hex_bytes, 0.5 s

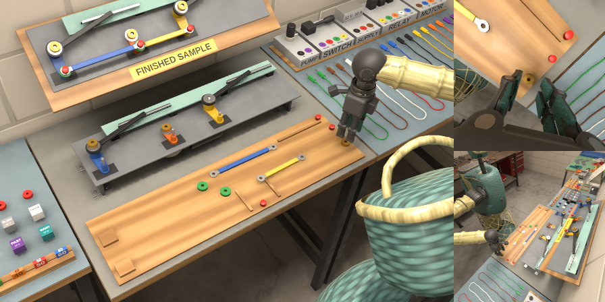R 378 1047 1021, -1 100 1, 55 0 84, 38. Camera 1120, 2 75 66, 100 -3 0

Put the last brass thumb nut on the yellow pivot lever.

7E18008BA80C7F17D1A9A
